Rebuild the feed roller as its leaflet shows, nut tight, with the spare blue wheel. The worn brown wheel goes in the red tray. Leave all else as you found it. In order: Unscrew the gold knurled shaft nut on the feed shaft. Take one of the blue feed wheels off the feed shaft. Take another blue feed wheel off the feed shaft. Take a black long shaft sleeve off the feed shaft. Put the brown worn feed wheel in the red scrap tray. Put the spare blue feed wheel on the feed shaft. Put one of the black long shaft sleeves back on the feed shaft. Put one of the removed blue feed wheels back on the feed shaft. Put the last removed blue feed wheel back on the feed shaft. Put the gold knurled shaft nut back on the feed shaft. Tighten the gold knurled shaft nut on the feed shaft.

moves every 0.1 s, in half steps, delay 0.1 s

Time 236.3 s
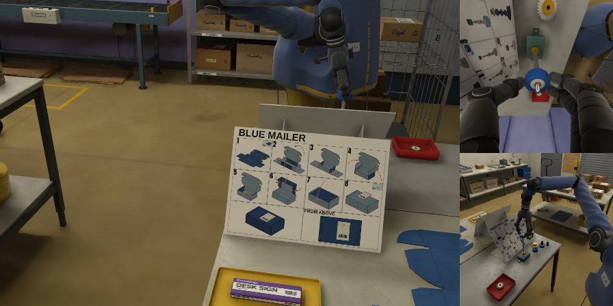C528 R608634621531595501513495599041t500468676i515532677m485532677e491559682

R501584503e489532495
R501586503
R501586503
R503584504
R503578504
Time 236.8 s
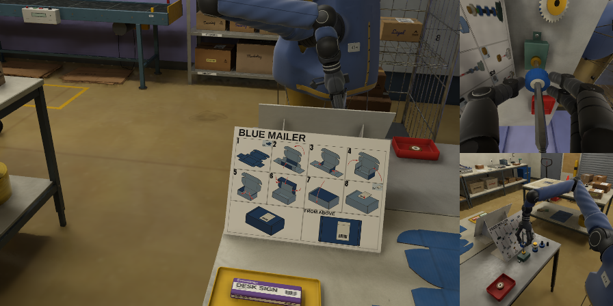C528 R608657621531595501513494599041t500468676i515532677m485531677e490565680

R501568503
R501548503
R501528503
R501510503
hold
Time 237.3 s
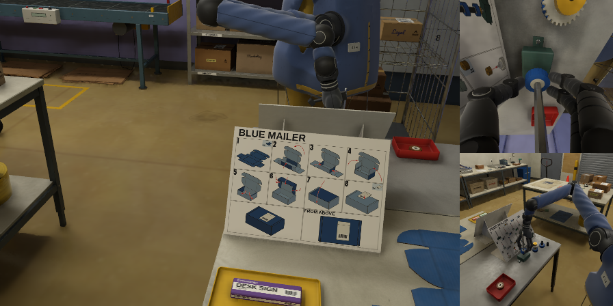C528 R608671621531595501513495599041t500468676i515532677m485531677e489573677

hold
Rt500508499i500493499m500493499
Rt500503500i500498500m500498500
Rt500499500i500501500m500501500
Rt500498500i500502500m500502500
R503496504t500497500i500503500m500503500
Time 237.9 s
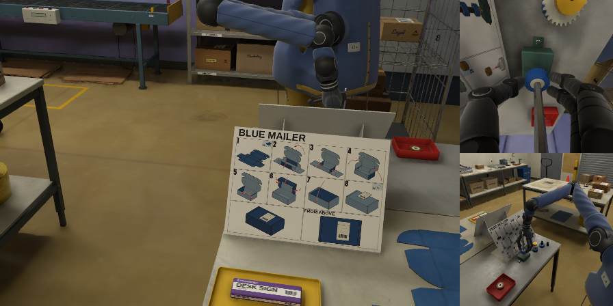C528 R608671622531595501513495599043t500467677i515533678m485532678e489573677

R499494506t500496500i500504500m500504500
R480496508t500493500i500506500m500506500
R460494509m500506500
R442482518500504500500
R430470528500510500500i500502500
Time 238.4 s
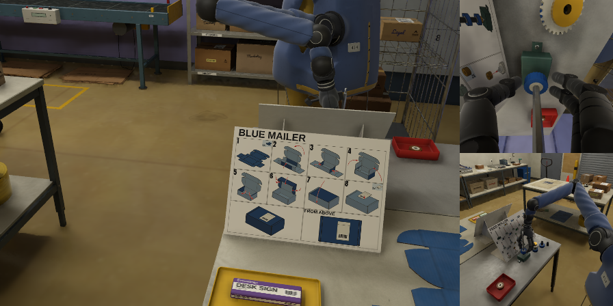C528 R604671623531595501513495599056t500460677i515539678m485538678e488568681

R425458538500514500500
R421450546500516500500
R416452547500518500500
R415462549500518500500
R412482550500518500500
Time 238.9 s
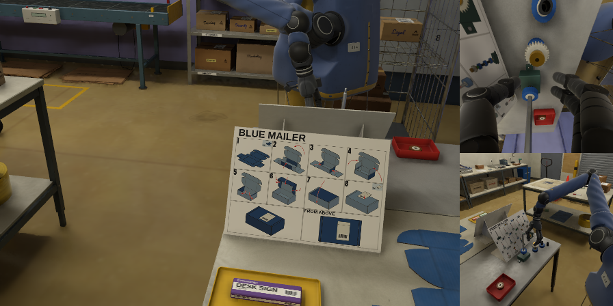C528 R585661632531595496525495597059t500458677i515540678m485540678e483548710

R411504552502520501500
R412526550502520501500
R418540548500518500500
R424550545499516502500
R433550540499516502500
